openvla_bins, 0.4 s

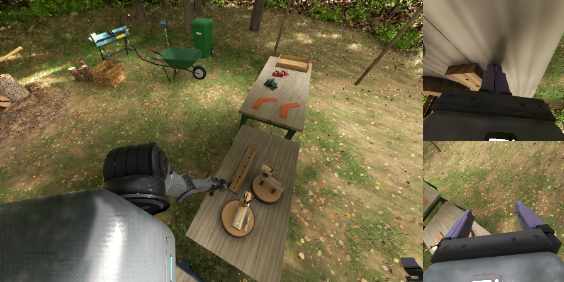R 580 388 378, 71 16 68, 27 83 -49, 94. L 108 350 1118, 41 31 85, -55 -66 51, 7. Base. Head 80 52. Camera 1857, 0 -61 -79

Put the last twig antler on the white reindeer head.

128 128 128 128 128 128 255 128 124 122 128 128 128 0 128 128 128 128 128
